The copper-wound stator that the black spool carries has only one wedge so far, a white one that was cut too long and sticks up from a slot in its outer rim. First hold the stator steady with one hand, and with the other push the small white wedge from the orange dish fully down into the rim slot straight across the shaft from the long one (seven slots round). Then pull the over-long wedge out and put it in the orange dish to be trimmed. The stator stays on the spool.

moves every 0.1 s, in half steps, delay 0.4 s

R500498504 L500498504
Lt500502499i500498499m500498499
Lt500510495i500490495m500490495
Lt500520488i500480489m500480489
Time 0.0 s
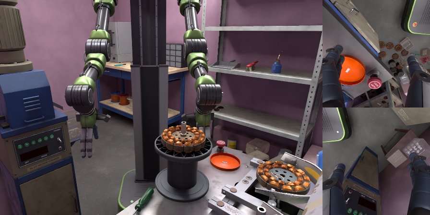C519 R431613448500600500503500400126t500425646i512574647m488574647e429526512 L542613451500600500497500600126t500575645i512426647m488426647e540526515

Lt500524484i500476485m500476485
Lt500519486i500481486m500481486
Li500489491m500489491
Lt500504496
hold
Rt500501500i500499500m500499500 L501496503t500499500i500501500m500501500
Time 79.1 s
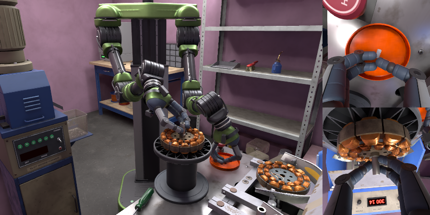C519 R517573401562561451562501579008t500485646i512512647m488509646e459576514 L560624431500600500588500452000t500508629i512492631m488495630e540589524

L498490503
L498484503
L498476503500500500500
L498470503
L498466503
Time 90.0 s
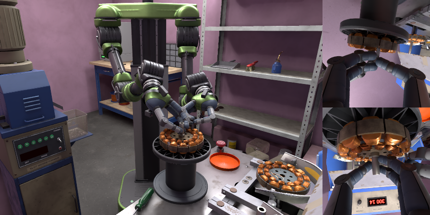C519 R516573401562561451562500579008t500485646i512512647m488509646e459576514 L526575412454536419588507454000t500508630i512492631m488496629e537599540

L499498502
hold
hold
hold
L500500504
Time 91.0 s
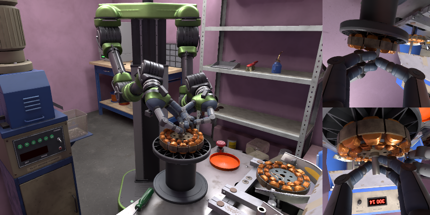C519 R516573401562561451562501579008t500485646i512512647m488509646e458576514 L526575412454536419588507453000t500507630i512492632m488496629e537599540

Li500503499m500502500
L498498503t500498499
Li500502499
hold
hold
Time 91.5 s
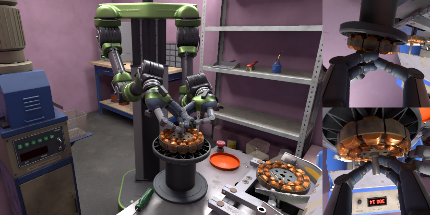C519 R516573401562561451562500579008t500485646i512512647m488509646e458576514 L526576412454536419588507453000t500505629i512495630m488496630e537599541

hold
L501498503t500499500i500501500m500501500
hold
hold
Li500501499
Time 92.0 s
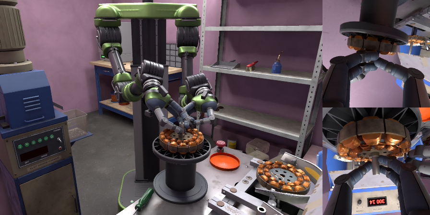C519 R516573401562561451562500579008t500485646i512512647m488509646e458576514 L526576412454536419588507454000t500505629i512496630m488496630e537599541

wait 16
L501496505496502502500
L502492508491506504500
L505488508483510509500
L506480506476512513500
L504476500470514519500
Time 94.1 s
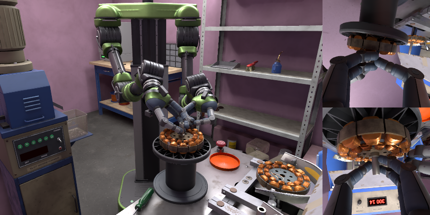C519 R516573401562561451562500579008t500485646i512512647m488509646e459576514 L526576412454536419588507453000t500506629i512496631m488496630e537599541

L502474497468516523500
L498478492469516521500
L495484490473516519500
L495492490480512514500
L495496490487506511500
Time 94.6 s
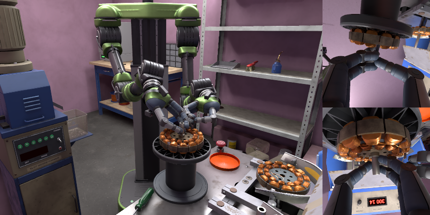C519 R516573401562561451562500579008t500485646i512512647m488509646e459576514 L527573413446520418584507446000t500506629i512496631m488496630e539601544

hold
hold
hold
L498496503
hold
